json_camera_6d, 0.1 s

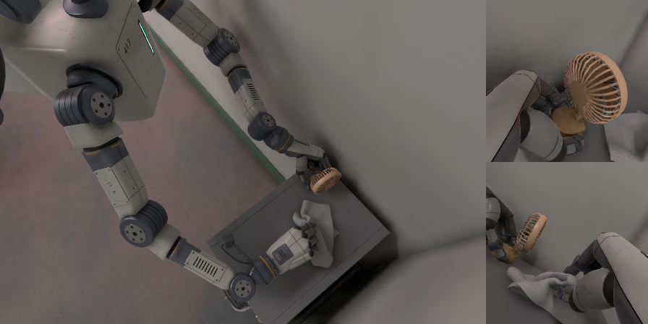R 168 168 796, 66 -18 73, 49 -63 -60, 0, tips 16 37 125, 16 56 127, 6 45 63, -10 43 56, -22 42 51. L 207 58 873, 29 91 28, -96 29 3, 21, tips 17 -22 124, 15 -72 125, 6 -45 63, -10 -43 56, -22 -41 51. Camera 855, -7 -39 -92
{"right": {"position": [0.168, 0.168, 0.796], "rotation": [-0.569, -0.753, 0.329, 0.488, -0.632, -0.602], "gripper": 0.000, "thumb": [0.016, 0.037, 0.125], "index": [0.016, 0.056, 0.127], "middle": [0.006, 0.045, 0.063], "ring": [-0.010, 0.043, 0.056], "little": [-0.022, 0.042, 0.051]}, "left": {"position": [0.207, 0.058, 0.873], "rotation": [0.058, 0.279, -0.958, -0.955, 0.295, 0.028], "gripper": 0.021, "thumb": [0.017, -0.022, 0.124], "index": [0.015, -0.072, 0.125], "middle": [0.006, -0.045, 0.063], "ring": [-0.010, -0.043, 0.056], "little": [-0.022, -0.041, 0.051]}}

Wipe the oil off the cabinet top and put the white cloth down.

{"right": {"position": [0.171, 0.165, 0.798], "rotation": [-0.570, -0.753, 0.329, 0.487, -0.632, -0.602], "gripper": 0.000, "thumb": [0.020, 0.079, 0.102], "index": [0.025, 0.013, 0.100], "middle": [0.006, 0.045, 0.063], "ring": [-0.011, 0.043, 0.056], "little": [-0.022, 0.042, 0.051]}, "left": {"position": [0.207, 0.059, 0.875], "rotation": [0.062, 0.281, -0.958, -0.956, 0.294, 0.024], "gripper": 0.006, "thumb": [0.019, -0.056, 0.112], "index": [0.020, -0.039, 0.113], "middle": [0.006, -0.045, 0.063], "ring": [-0.011, -0.043, 0.055], "little": [-0.021, -0.041, 0.052]}}
